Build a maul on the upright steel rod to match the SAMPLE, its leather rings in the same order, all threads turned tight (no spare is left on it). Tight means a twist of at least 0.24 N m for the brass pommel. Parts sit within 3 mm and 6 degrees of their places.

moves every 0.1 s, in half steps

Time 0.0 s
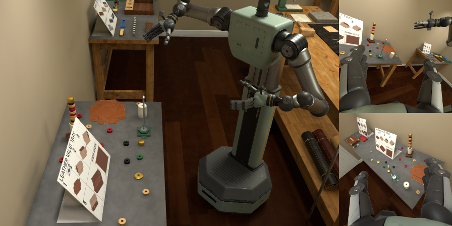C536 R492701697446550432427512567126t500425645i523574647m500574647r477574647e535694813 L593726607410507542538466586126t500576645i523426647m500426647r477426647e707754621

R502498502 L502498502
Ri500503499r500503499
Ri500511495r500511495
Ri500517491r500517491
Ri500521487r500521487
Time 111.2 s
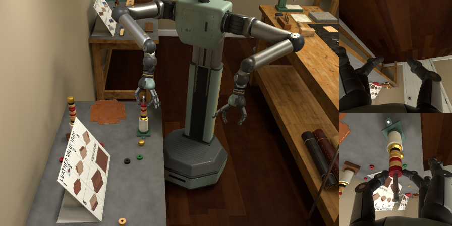C536 R477773647487591461595500469028t500476645i523578645m500522646r477577645e441675726 L595776617487591461595500469053t500536645i523398629m500465647r477398629e670683666

R500500506
R505496520t500499500
R509492538t500499500i500502499m500501500r500502499
R510486558500502500500t500495500i500505498m500505500r500505498
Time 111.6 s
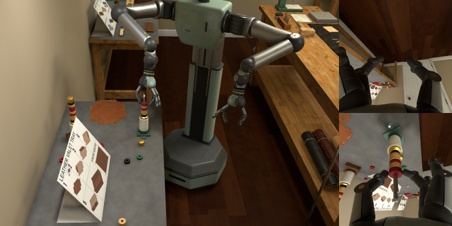C536 R478772653488592462595500470031t500475645i523579645m500523646r477578644e440675728 L595777617487591461595500469053t500536645i523398629m500465647r477398629e670683666

R503486570500504500500t500489500i500513493m500510500r500514493
R466494561500506500500t500489500i500514492m500511500r500517491e468496543
R430506547i500513491r500513492e456504562
R411514535500504498500t500496500i500512491r500511491e455508570
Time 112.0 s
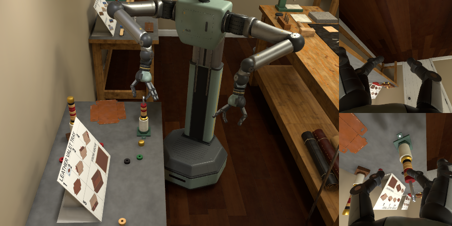C536 R469772665486592462594500467052t500465645i523594636m500534646r477595636e432674738 L595776617487591461595500469053t500536645i523398629m500465647r477398629e670683666

R407516532500504500500i500509493r500504496e461512568
R407514530500504500500r500509492e466510565
R411512531500504500500i500504497
R409512532500504500500
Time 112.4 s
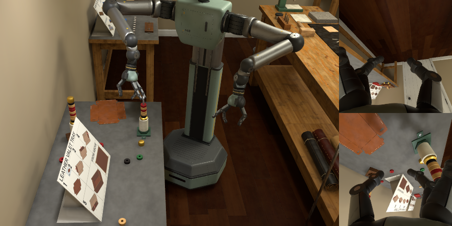C536 R449775671485592463593500464054t500464645i523602629m500535646r477599632e424676754 L595776617487591461595500469053t500536645i523398629m500465647r477398629e670683666

R413512529500504500500r500504496
R427510525r500504496
R451508516498502500500
R478504509r500504496
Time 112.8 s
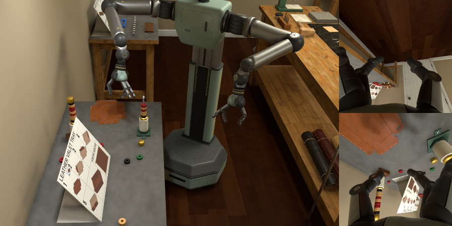C536 R435777675485591462593500462054t500464645i523603629m500535646r477599632e421679765 L595776617487591461595500469053t500536645i523398629m500465647r477398629e670683666

R494500504
hold
hold
hold
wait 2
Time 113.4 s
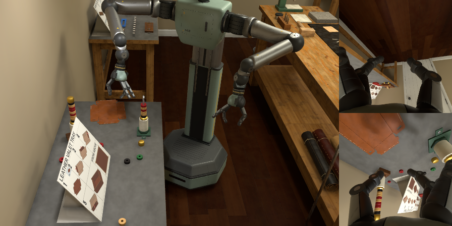C536 R435777675485591462593500462054t500464645i523603629m500535646r477599632e421679766 L595776617487591461595500469053t500536645i523398629m500465647r477398629e670683666

R502498500r500504496
hold
hold
hold
Rr500504496 B500501498
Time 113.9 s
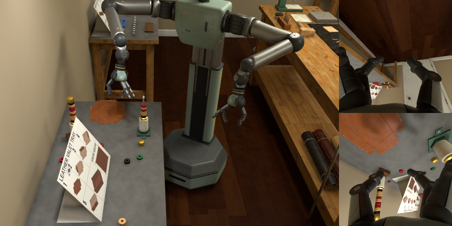C536 R435777675485591462593500462054t500464645i523603629m500535646r477599633e421679765 L595776617487591461595500469053t500536645i523398629m500465647r477398629e670683666

B501506494
B502512487
Rr500504496 B503519479
B504525472
